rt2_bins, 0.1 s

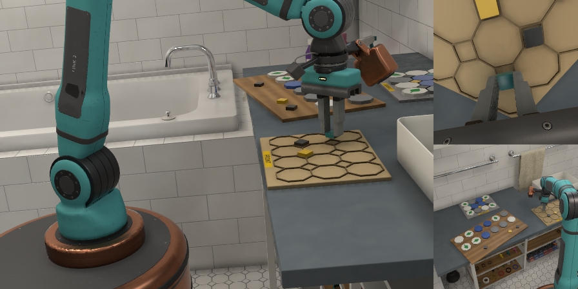R 537 -449 39, 0 0 -100, -45 89 0, 20. Camera 16 -1504 415, 24 92 -32, 95 -29 -9

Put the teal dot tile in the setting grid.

0 128 128 124 128 128 128 254
